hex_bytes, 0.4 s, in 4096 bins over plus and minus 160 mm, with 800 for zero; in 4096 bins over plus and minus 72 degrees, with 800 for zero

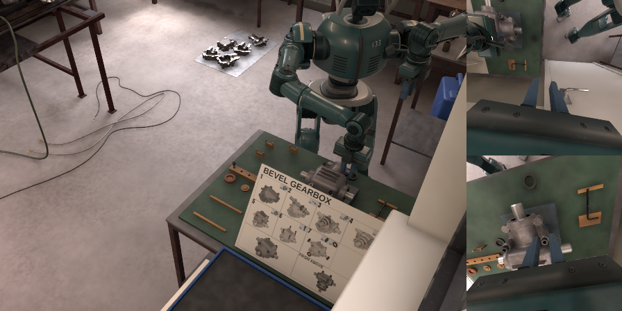R 375 1142 1111, -1 100 1, 81 1 -58, 19. L 544 897 1218, -1 100 0, 71 1 71, 22. Base. Camera 2157, -1 69 72, 100 1 0

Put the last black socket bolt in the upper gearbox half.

7FA7E4696800800800D36800800800800800800CD1800800800
